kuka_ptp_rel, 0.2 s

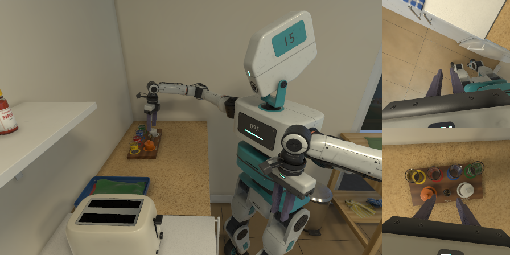R joints 74 92 -62 84 84 -95 36, 378 -634 133, 11 -10 -99, -69 -72 -1, 65. L joints 145 68 -118 134 -60 95 -119, 289 269 198, 0 0 -100, -1 -100 0, 24. Torso joints 396. Base. Camera 741 542 729, -43 -78 -45, -87 49 -3

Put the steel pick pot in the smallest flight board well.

R: PTP_REL {A1 1.46, A2 0.80, A3 2.32, A4 4.23, A5 -0.40, A6 -2.44, A7 1.85}
R: GRIP(70.2)
L: PTP_REL {A1 -0.05, A2 -0.07, A3 -0.02, A4 -0.07, A5 -0.02, A6 -0.04, A7 -0.03}
